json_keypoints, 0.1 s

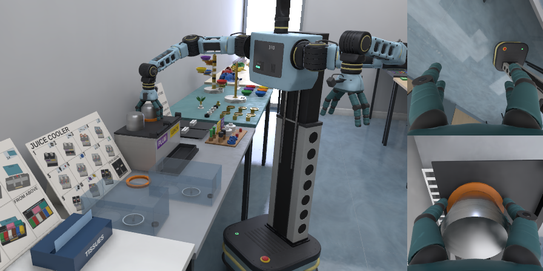R 527 -362 187, 0 0 -100, -70 72 0, 93, tips 19 -55 133, 19 55 133, -19 54 133, -19 -54 133. L 236 528 378, 0 0 -100, 0 -100 0, 112, tips 19 66 131, 19 -66 131, -19 -66 131, -19 66 131. Base. Camera 1141 1233 677, -47 -82 -33, -87 50 2
{"right": {"points": [526.3, -361.6, 307.0, 566.5, -402.2, 187.3, 487.3, -321.3, 186.8], "thumb": [18.9, -54.5, 132.8], "index": [18.6, 54.9, 133.0], "middle": [-18.6, 54.5, 133.1], "ring": [-18.6, -53.6, 132.8]}, "left": {"points": [235.8, 527.8, 497.6, 235.6, 461.9, 377.6, 235.5, 593.6, 377.5], "thumb": [18.6, 66.1, 131.0], "index": [18.6, -66.1, 131.0], "middle": [-18.6, -66.1, 131.0], "ring": [-18.6, 66.1, 131.0]}, "base": [0.0, 0.0, 0.000]}

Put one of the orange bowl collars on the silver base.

{"right": {"points": [526.3, -362.2, 344.4, 569.1, -405.5, 224.7, 484.9, -319.3, 224.1], "thumb": [18.9, -60.5, 130.8], "index": [18.6, 60.9, 131.0], "middle": [-18.6, 61.5, 131.1], "ring": [-18.6, -60.6, 130.8]}, "left": {"points": [235.9, 527.6, 497.6, 235.8, 461.8, 377.6, 235.7, 593.5, 377.6]}, "base": [-0.1, 0.0, 0.000]}
